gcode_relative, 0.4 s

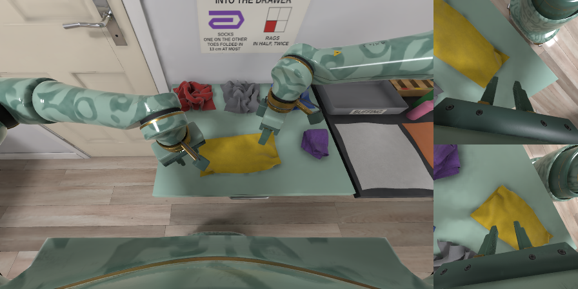R 437 -145 854, -10 6 -99, -90 42 12, 35. L 369 80 844, 10 -7 -99, -52 85 -11, 33. Base. Head 0 60. Camera 168 0 1271, 50 0 -87, 0 -100 0

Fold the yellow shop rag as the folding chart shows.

T1 G91 G1 X13.3 Y18.9 Z-14.9 A-3.4 B2.0 C-16.1 S34.9
T2 G91 G1 X0.9 Y-47.2 Z-13.2 A2.2 B-2.2 C-7.6 S33.3
